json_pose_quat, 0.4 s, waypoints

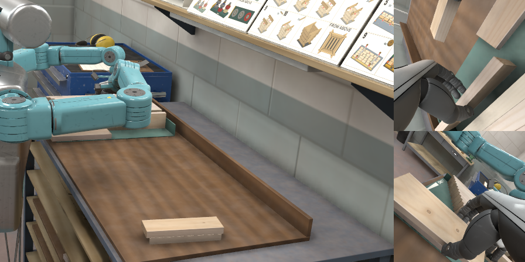R 444 185 119, -3 21 -98, -5 98 21, 51, tips 15 12 125, 20 79 125, 4 79 125. L 588 287 69, 37 29 -88, -10 96 27, 27, tips 15 -24 125, 22 -66 126, 5 -66 125. Base. Camera -123 -1660 696, 42 85 -31, 90 -42 10
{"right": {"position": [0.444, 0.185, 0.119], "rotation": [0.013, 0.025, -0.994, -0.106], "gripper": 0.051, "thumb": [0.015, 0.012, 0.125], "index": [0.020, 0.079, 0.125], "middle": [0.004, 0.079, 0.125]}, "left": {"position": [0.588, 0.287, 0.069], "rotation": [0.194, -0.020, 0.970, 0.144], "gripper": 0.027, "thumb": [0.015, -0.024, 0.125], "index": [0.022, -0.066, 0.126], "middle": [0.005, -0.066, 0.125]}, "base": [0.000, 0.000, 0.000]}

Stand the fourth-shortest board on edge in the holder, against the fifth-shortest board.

{"right": {"position": [0.478, 0.118, 0.161], "rotation": [0.033, 0.064, -0.964, -0.254], "gripper": 0.037, "thumb": [0.018, 0.053, 0.113], "index": [0.020, 0.053, 0.119], "middle": [0.004, 0.063, 0.121]}, "left": {"position": [0.588, 0.283, 0.075], "rotation": [0.180, -0.051, 0.938, 0.292], "gripper": 0.062, "thumb": [0.015, -0.008, 0.125], "index": [0.022, -0.085, 0.126], "middle": [0.005, -0.086, 0.125]}}
